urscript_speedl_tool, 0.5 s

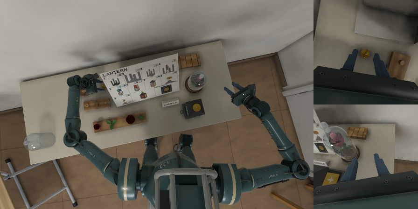R 408 978 209, -41 64 65, 85 0 53, 42. L -352 1123 244, 39 92 9, 21 0 -98, 42. Base. Camera 1922, 0 99 11, 100 0 0

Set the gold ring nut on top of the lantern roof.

speedl(in_tool([0.000, 0.000, 0.000, 0.00, 0.00, 0.00]), a=5) # right
rq_move(157) # right
speedl(in_tool([-0.005, 0.001, 0.040, 0.00, 0.00, 0.00]), a=5) # left
rq_move(157) # left
set_base([0.000, 0.000, 0.000])
